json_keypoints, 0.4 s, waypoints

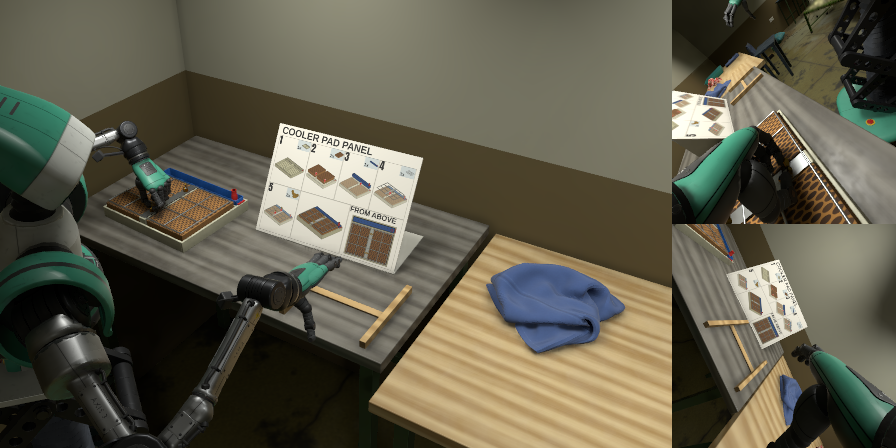R 513 -205 1031, 51 -1 -86, 50 82 28, 96, tips 15 -33 109, 21 127 110, 4 128 111, -12 128 107, -30 122 87. L 297 521 875, -1 0 -100, -42 91 1, 3, tips 19 -33 106, 18 -59 107, 7 -44 67, -10 -42 60, -22 -41 54. Base. Camera 144 -1189 1923, 31 77 -56, 92 -38 -1
{"right": {"points": [452.0, -203.8, 1134.7, 483.4, -252.7, 1014.8, 541.9, -158.1, 1047.6], "thumb": [15.3, -33.5, 109.1], "index": [21.2, 126.7, 109.6], "middle": [3.9, 127.7, 110.9], "ring": [-12.5, 128.1, 107.0], "little": [-29.7, 122.3, 86.9]}, "left": {"points": [298.7, 521.1, 995.4, 292.2, 531.8, 875.5, 301.9, 510.7, 875.4], "thumb": [18.8, -33.4, 106.0], "index": [18.4, -59.3, 107.4], "middle": [6.7, -44.1, 67.1], "ring": [-10.1, -41.8, 59.8], "little": [-21.5, -40.8, 54.4]}, "base": [0.0, 0.0, 0.000]}

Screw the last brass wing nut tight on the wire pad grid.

{"right": {"points": [452.5, -204.1, 1135.0, 483.3, -252.9, 1014.8, 542.1, -158.4, 1047.5], "thumb": [15.1, -34.0, 108.4], "index": [21.1, 127.6, 108.8], "middle": [3.8, 127.8, 110.8], "ring": [-12.4, 128.5, 106.9], "little": [-29.8, 123.3, 86.1]}, "left": {"points": [298.6, 520.9, 1030.9, 288.1, 527.4, 911.0, 307.6, 513.4, 910.9], "thumb": [17.4, -33.9, 106.5], "index": [18.0, -60.4, 107.6], "middle": [5.7, -44.1, 73.4], "ring": [-10.1, -38.5, 64.3], "little": [-20.3, -38.1, 57.7]}, "base": [-0.2, 0.0, 0.000]}
